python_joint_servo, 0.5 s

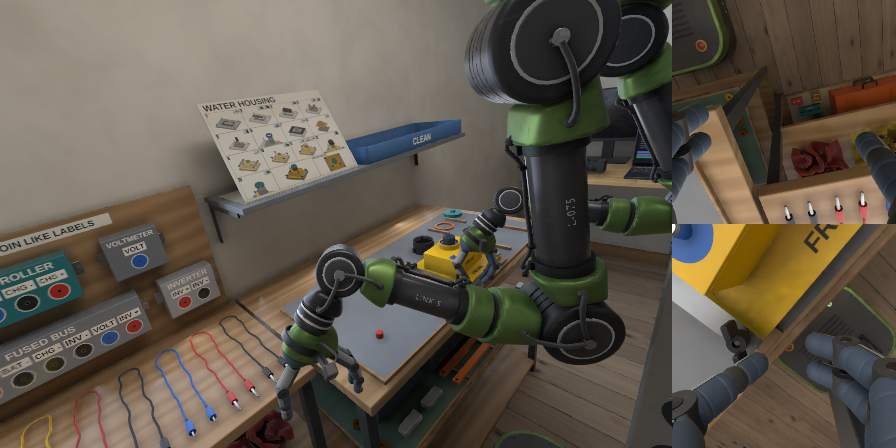R joints -18 -33 131 22 -59 148, 309 -105 73, 7 6 -100, -71 -70 -9, 27, tips 0 -20 144, 12 24 147, -12 24 147. L joints 41 -17 131 -20 -79 -152, 297 457 124, -1 1 -100, 33 94 1, 109, tips 0 64 146, 12 -63 147, -12 -63 147. Torso joints 669. Base. Camera -73 655 586, 74 -58 -35, -65 -74 -16
right.servo_j([-0.313, -0.571, 2.293, 0.378, -1.025, 2.591])
right.gripper.move(0.027)
right.move_thumb(0.000, -0.020, 0.144)
right.move_index(0.012, 0.024, 0.147)
right.move_middle(-0.012, 0.024, 0.147)
left.servo_j([0.708, -0.288, 2.283, -0.347, -1.375, -2.658])
left.gripper.move(0.109)
left.move_thumb(0.000, 0.064, 0.146)
left.move_index(0.012, -0.063, 0.147)
left.move_middle(-0.012, -0.063, 0.147)
torso.move(0.669)
base.move(0.000, 0.000, 0.000)

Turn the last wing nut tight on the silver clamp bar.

right.servo_j([-0.366, -0.537, 2.274, 0.341, -1.023, 2.652])
right.gripper.move(0.033)
right.move_thumb(0.000, -0.027, 0.146)
right.move_middle(-0.012, 0.024, 0.146)
left.gripper.move(0.110)
